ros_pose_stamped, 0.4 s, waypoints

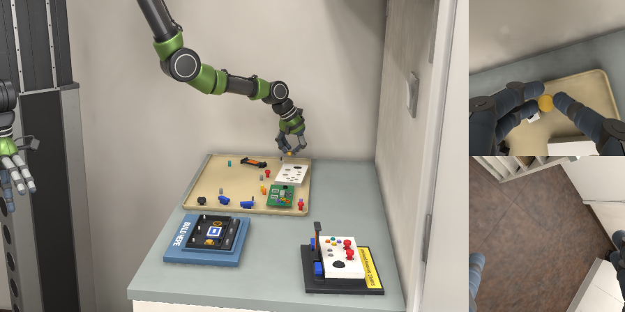R 310 -220 1004, 58 -1 -82, 82 0 58, 126, tips 0 -75 146, 12 74 147, -12 74 147. L 192 772 884, -32 29 -90, 91 38 -20, 11, tips 0 15 145, 12 -11 145, -12 -15 146. Base. Camera 1600 -653 1534, -73 61 -32, 64 77 0
right_pose: {position: {x: 0.3095, y: -0.2200, z: 1.0035}, orientation: {x: 0.675, y: 0.673, z: 0.213, w: 0.216}}
right_gripper: {position: 0.1261}
right_thumb: {thumb_x: 0.0000, thumb_y: -0.0749, thumb_z: 0.1456}
right_index: {index_x: 0.0115, index_y: 0.0737, index_z: 0.1467}
right_middle: {middle_x: -0.0115, middle_y: 0.0737, middle_z: 0.1467}
left_pose: {position: {x: 0.1924, y: 0.7724, z: 0.8839}, orientation: {x: -0.557, y: -0.800, z: -0.031, w: 0.220}}
left_gripper: {position: 0.0107}
left_thumb: {thumb_x: 0.0000, thumb_y: 0.0148, thumb_z: 0.1450}
left_index: {index_x: 0.0115, index_y: -0.0111, index_z: 0.1453}
left_middle: {middle_x: -0.0115, middle_y: -0.0149, middle_z: 0.1464}
base: {forward: 0.0000, left: 0.0000, turn_left: 0.000}

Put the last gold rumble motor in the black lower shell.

right_pose: {position: {x: 0.3096, y: -0.2201, z: 1.0035}, orientation: {x: 0.675, y: 0.673, z: 0.213, w: 0.216}}
right_index: {index_x: 0.0115, index_y: 0.0736, index_z: 0.1468}
right_middle: {middle_x: -0.0115, middle_y: 0.0736, middle_z: 0.1468}
left_pose: {position: {x: 0.2387, y: 0.6835, z: 0.9175}, orientation: {x: -0.620, y: -0.757, z: -0.042, w: 0.202}}
left_gripper: {position: 0.0000}
left_thumb: {thumb_x: 0.0000, thumb_y: 0.0113, thumb_z: 0.1440}
left_index: {index_x: 0.0115, index_y: -0.0096, index_z: 0.1453}
left_middle: {middle_x: -0.0115, middle_y: -0.0104, middle_z: 0.1454}
